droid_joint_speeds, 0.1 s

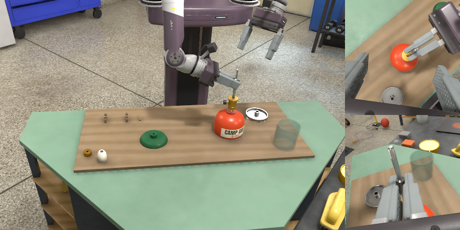R joints -6 44 51 68 -81 -64 -162, 479 51 213, 18 91 -38, 98 -20 0, 9. L joints 0 11 33 103 60 27 75, 473 103 326, 30 -39 -87, -79 -62 1, 94. Torso joints 936. Base. Camera 1385 -281 711, -82 11 -56, 12 99 3

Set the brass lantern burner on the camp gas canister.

[0.01, 0.05, -0.01, -0.04, 0.00, 0.00, 0.00, 1.00, 0.00, 0.00, 0.00, 0.00, 0.00, 0.00, 0.00, 0.00, 0.000, 0.000, 0.000, 0.00]
